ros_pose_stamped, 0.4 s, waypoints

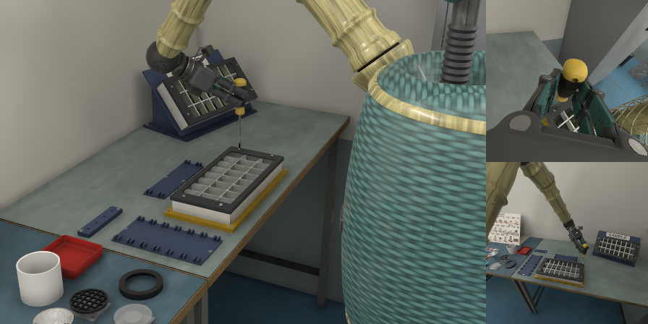R 528 -631 217, -73 -44 -53, -52 85 1, 32. Base. Camera 185 1009 790, 17 -89 -42, -98 -20 2
pose: {position: {x: 0.5282, y: -0.6306, z: 0.2166}, orientation: {x: 0.239, y: -0.840, z: 0.126, w: 0.470}}
gripper: {position: 0.0316}
base: {forward: 0.0000, left: 0.0000, turn_left: 0.000}

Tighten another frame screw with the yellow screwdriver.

pose: {position: {x: 0.5269, y: -0.6303, z: 0.2133}, orientation: {x: 0.239, y: -0.840, z: 0.126, w: 0.470}}
gripper: {position: 0.0003}
